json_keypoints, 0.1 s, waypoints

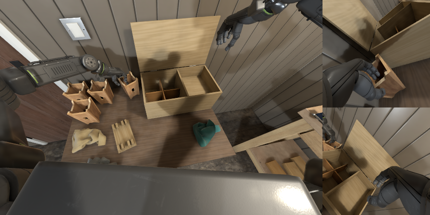R 543 -205 402, 0 0 -100, 92 40 0, 30, tips 13 18 104, 17 61 105, 4 61 105, -11 61 102, -23 63 92. L 590 268 143, 4 -4 -100, -68 74 -5, 30, tips 13 -18 104, 20 -61 105, 5 -60 106, -8 -34 56, -17 -33 50. Base. Head 3 57. Camera 124 4 612, 54 3 -84, 5 -100 0
{"right": {"points": [543.0, -205.2, 522.1, 520.1, -215.0, 402.0, 566.4, -195.0, 402.1], "thumb": [12.6, 17.9, 104.5], "index": [17.3, 60.8, 105.0], "middle": [3.7, 61.2, 105.2], "ring": [-10.9, 61.2, 102.4], "little": [-23.4, 63.1, 91.6]}, "left": {"points": [586.2, 272.8, 263.0, 573.4, 286.3, 141.8, 607.4, 249.3, 144.5], "thumb": [12.8, -17.5, 104.2], "index": [19.7, -60.7, 105.0], "middle": [5.1, -60.2, 105.5], "ring": [-8.2, -33.6, 55.7], "little": [-17.5, -32.8, 49.6]}, "base": [0.0, 0.0, 0.000], "head": [0.051, 1.002]}

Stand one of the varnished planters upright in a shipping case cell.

{"right": {"points": [542.2, -205.7, 521.7, 520.1, -214.7, 401.5, 566.4, -195.2, 402.0], "thumb": [12.6, 18.2, 104.4], "index": [18.3, 60.9, 105.0], "ring": [-10.8, 60.8, 102.3], "little": [-24.3, 63.5, 91.8]}, "left": {"points": [586.4, 272.0, 247.1, 573.5, 285.8, 125.9, 607.9, 248.4, 128.7], "thumb": [12.9, -17.6, 104.2], "index": [19.7, -60.7, 104.9], "middle": [5.0, -60.0, 105.3], "ring": [-8.2, -33.4, 55.2], "little": [-17.2, -32.7, 49.6]}, "base": [-0.2, 0.1, 0.000], "head": [0.051, 0.997]}
